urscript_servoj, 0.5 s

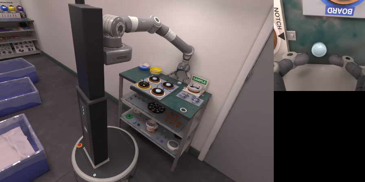R joints -15 87 -49 57 44 69 -154, 748 -88 40, 0 0 -100, -19 98 0, 41, tips 0 -34 158, 30 124 157, 0 31 160, -30 122 159. Torso joints 928. Base. Camera -406 -824 674, 55 65 -53, 79 -60 9
servoj([-0.2637, 1.5239, -0.8633, 1.0031, 0.7690, 1.2037, -2.6847])
rq_move(186)
set_thumb([0.000, -0.034, 0.158])
set_index([0.030, 0.124, 0.157])
set_middle([0.000, 0.031, 0.160])
set_ring([-0.030, 0.122, 0.159])
set_torso([0.928])
set_base([0.000, 0.000, 0.0000])

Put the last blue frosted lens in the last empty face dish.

servoj([-0.2420, 1.5746, -0.8446, 0.9524, 0.7801, 1.1725, -2.6574])
rq_move(188)
set_thumb([0.000, -0.033, 0.158])
set_index([0.030, 0.125, 0.157])
set_ring([-0.030, 0.126, 0.156])
set_base([0.000, 0.000, 0.0003])
